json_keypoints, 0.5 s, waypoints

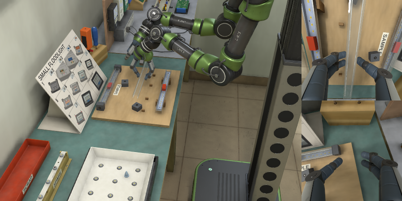R 628 -210 92, 52 -6 -85, -12 -99 0, 44, tips 0 -31 145, 12 30 146, -12 30 146. L 524 -26 93, 5 0 -100, 100 0 5, 20, tips 0 18 144, 12 -19 146, -12 -19 146. Base. Camera 226 1437 1062, 14 -79 -60, -99 -17 0
{"right": {"points": [565.6, -202.4, 194.0, 632.0, -177.9, 92.0, 624.5, -241.6, 91.9], "thumb": [0.0, -31.1, 145.0], "index": [11.5, 30.3, 146.3], "middle": [-11.5, 30.1, 146.3]}, "left": {"points": [517.2, -25.3, 213.3, 543.8, -25.7, 94.6, 503.4, -25.6, 92.4], "thumb": [0.0, 18.0, 143.9], "index": [11.5, -19.5, 146.2], "middle": [-11.5, -19.5, 146.5]}, "base": [0.0, 0.0, 0.000]}

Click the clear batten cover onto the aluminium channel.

{"right": {"points": [565.6, -202.3, 194.0, 632.0, -177.7, 92.0, 624.5, -241.7, 92.0], "thumb": [0.0, -31.4, 145.0], "index": [11.5, 30.4, 146.2], "middle": [-11.5, 30.2, 146.2]}, "left": {"points": [435.9, -2.9, 208.7, 462.3, -3.0, 90.9, 436.6, -3.0, 88.0], "thumb": [0.0, -10.7, 129.5], "index": [11.5, 5.5, 135.2], "middle": [-11.5, 6.5, 134.5]}, "base": [-0.1, 0.0, 0.000]}
